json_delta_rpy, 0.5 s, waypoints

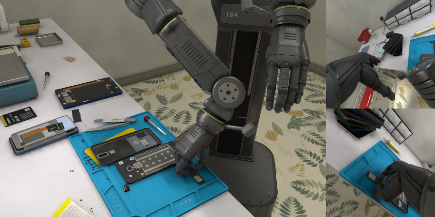R 588 -106 0, 0 -1 -100, 71 -71 0, 7, tips 15 25 90, 15 52 91, 6 37 57, -8 33 52, -17 33 47. L 567 29 220, 0 0 -100, -100 0 0, 81, tips 13 10 103, 18 -89 104, 3 -90 105, -11 -90 102, -24 -88 86. Camera 1085 -55 502, -81 -19 -55, -23 97 0

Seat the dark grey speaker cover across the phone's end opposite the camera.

{"right": {"position": {"x": -1.7, "y": -1.6, "z": 12.4}, "grip": 0.00, "thumb": {"thumb_x": 0.6, "thumb_y": 7.3, "thumb_z": -3.1}, "index": {"index_x": 1.9, "index_y": -7.4, "index_z": -3.9}, "middle": {"middle_x": 0.0, "middle_y": 1.0, "middle_z": -4.2}, "ring": {"ring_x": 0.1, "ring_y": 0.8, "ring_z": -4.2}, "little": {"little_x": -0.4, "little_y": 1.1, "little_z": -3.1}}, "left": {"position": {"x": 0.1, "y": -0.2, "z": -0.1}}}
